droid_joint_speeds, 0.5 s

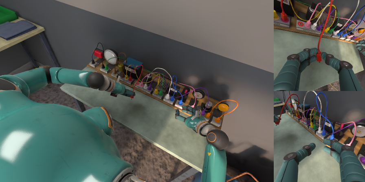R joints 12 40 6 113 -104 61 -125, 481 -245 107, 58 65 -49, 74 -67 -1, 20, tips 0 -19 145, 12 18 147, -12 18 147. L joints 51 43 -52 130 -150 75 -5, 433 23 112, 56 -42 -71, -11 -89 44, 8, tips 0 12 144, 12 -12 146, -12 -14 146. Torso joints 477. Base. Camera 12 -221 729, 57 29 -77, 50 -86 5

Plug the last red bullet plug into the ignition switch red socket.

[0.00, 0.00, 0.00, 0.00, 0.00, 0.00, 0.00, 0.84, 0.000, 0.000, 0.000, 0.000, 0.000, 0.000, 0.000, 0.000, 0.000, -0.69, 0.15, 0.34, 0.16, -0.48, -0.56, -0.77, 1.00, 0.000, 0.000, 0.000, 0.000, 0.000, 0.000, 0.000, 0.000, 0.000, 0.000, 0.000, 0.000, 0.000]
